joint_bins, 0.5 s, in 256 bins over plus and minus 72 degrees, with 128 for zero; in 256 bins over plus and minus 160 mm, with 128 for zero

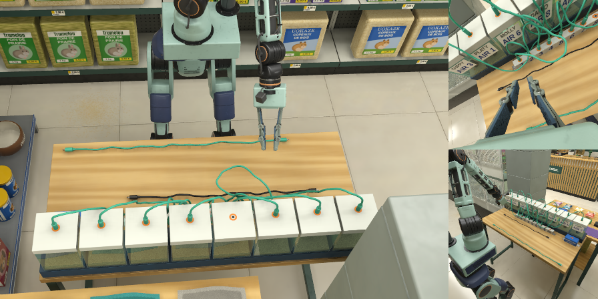R joints -71 26 -44 125 1 5 47, 513 211 981, 57 2 -82, -19 -97 -16, 24. Torso joints 373. Camera 1407 -89 2280, -56 10 -82, 9 99 6

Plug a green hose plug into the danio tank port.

166 120 162 124 151 145 123 45 128
